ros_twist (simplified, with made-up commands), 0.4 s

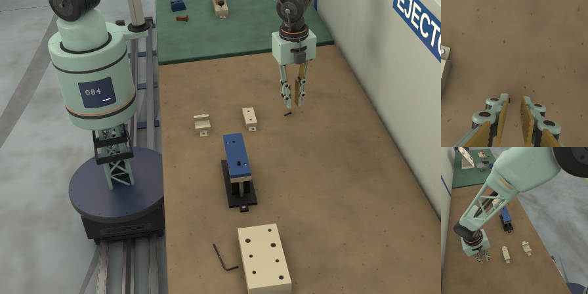R 565 637 914, 0 0 -100, -2 100 0, 21. Base. Camera 1993 101 1944, -77 15 -62, 25 97 -7

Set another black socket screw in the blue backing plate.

twist: {linear: {x: 0.000, y: 0.000, z: -0.002}, angular: {x: -0.01, y: 0.00, z: -1.58}}
gripper: {position: 0.021}
cmd_vel: {linear: {x: 0.000, y: 0.000}, angular: {z: 0.000}}
